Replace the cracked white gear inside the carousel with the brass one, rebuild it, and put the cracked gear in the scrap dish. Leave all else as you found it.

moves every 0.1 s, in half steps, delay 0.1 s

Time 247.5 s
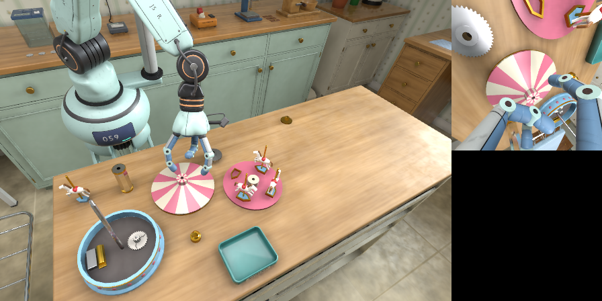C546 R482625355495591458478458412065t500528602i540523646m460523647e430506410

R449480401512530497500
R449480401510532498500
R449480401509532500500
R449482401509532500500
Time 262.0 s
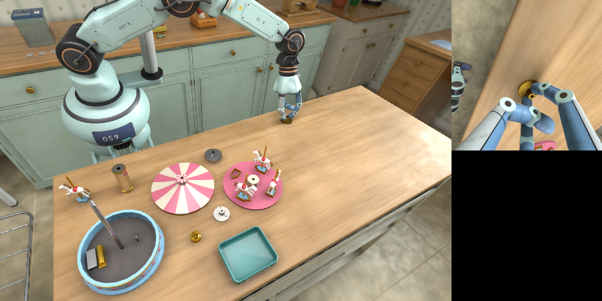C546 R563636428511597477541474413023t500529602i513508647m487508647e476542437

Ri494497498m506497498
hold
Ri494499498
Rm505499498
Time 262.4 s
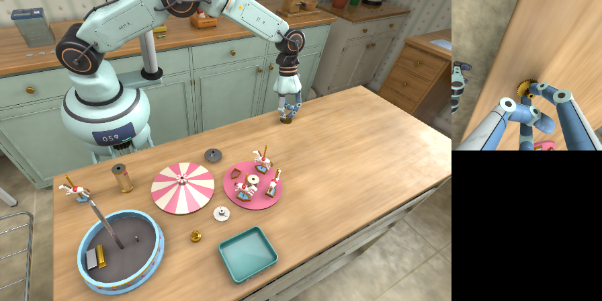C546 R563636428511597477541474413021t500529602i512506647m488506647e476542437

R498498499
R495486496t500499499
R490472489500502500500
R470466465501510498500
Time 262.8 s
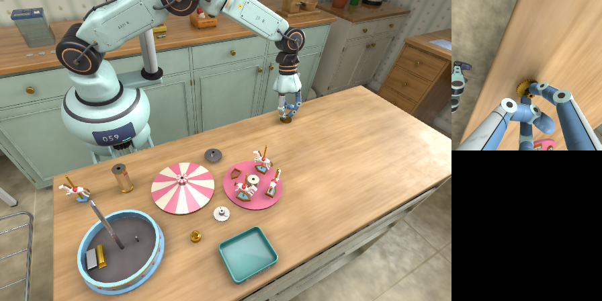C546 R563634428511597477541474412021t500528602i512506647m488505647e476541436

R449470441503518499500
R434478425504522502500
R429488419504522502500
R427492418502522501500
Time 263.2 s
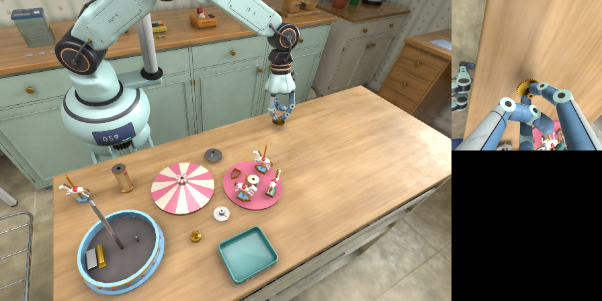C546 R551628414508597477529476407020t500528601i512506647m488505647e468531430

R425492417502524501500
R427492418502524501500
R425492417501524503500
R427492418501524503500
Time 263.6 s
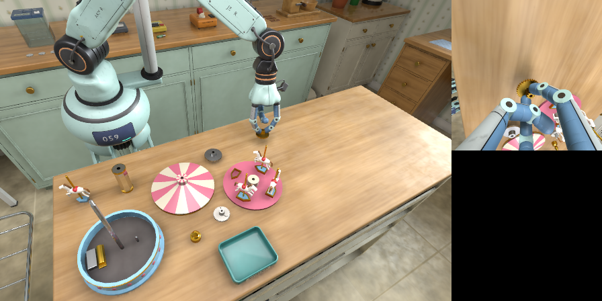C546 R535627396504597478512477403020t500527602i512506647m488505647e459522421

R429492419501524503500
R428492416501524503500
R425492417499524502500
R427492418500524500500
